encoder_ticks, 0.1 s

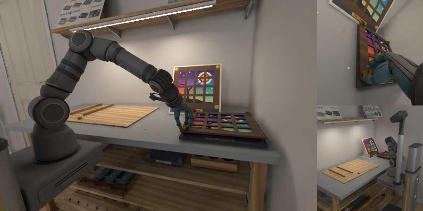R joints 22 30 -56 107 74 44 -83, 296 -412 48, 1 0 -100, 81 -59 0, 18, tips 11 24 104, 19 53 105, 3 55 104. Torso joints 437. Base. Camera -294 -542 273, 91 36 -22, 35 -93 -6
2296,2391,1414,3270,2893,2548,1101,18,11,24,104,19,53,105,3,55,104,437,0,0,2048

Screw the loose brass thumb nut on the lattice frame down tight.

2190,2395,1341,3306,2872,2439,1285,1,18,47,96,17,39,100,4,49,102,437,0,0,2048
